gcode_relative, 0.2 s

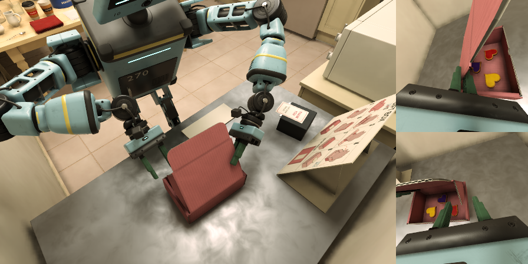R 556 -156 970, 72 12 -68, 16 -99 -1, 48. L 628 52 935, 38 -77 -52, -83 -3 -56, 6. Base. Camera 913 -232 1555, -55 31 -77, 52 85 -3

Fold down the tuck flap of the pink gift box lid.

T1 G91 G1 X-4.5 Y-25.3 Z18.5 A-2.7 B1.9 C10.3 S62.4
T2 G91 G1 X0.0 Y0.0 Z0.0 A0.0 B0.0 C0.0 S3.9
